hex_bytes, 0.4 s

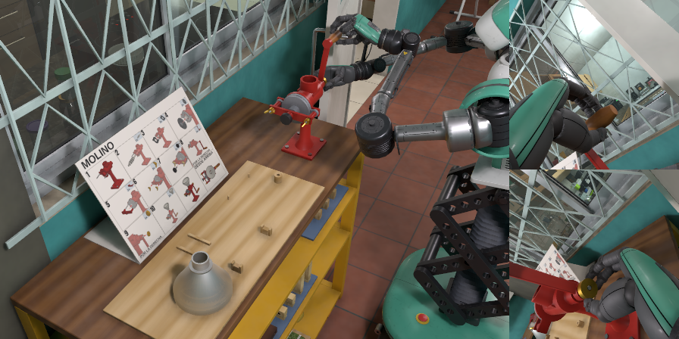R 217 840 1521, -50 1 -86, -86 12 50, 20, tips 12 28 124, 25 66 125, 5 60 124, -10 41 57, -21 41 52. L 251 686 1537, -80 51 30, 44 85 -28, 22, tips 15 -27 124, 23 -64 125, 6 -64 125, -10 -43 56, -22 -42 51. Base. Camera 1024, 0 62 79, 100 0 0

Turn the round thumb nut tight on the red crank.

7FF8068078088058B7F2D80E7FF80880080080080080080080680E7F17FA80F7F3800800800800800800EDF800800800800800800800800800800800800800800800800800800
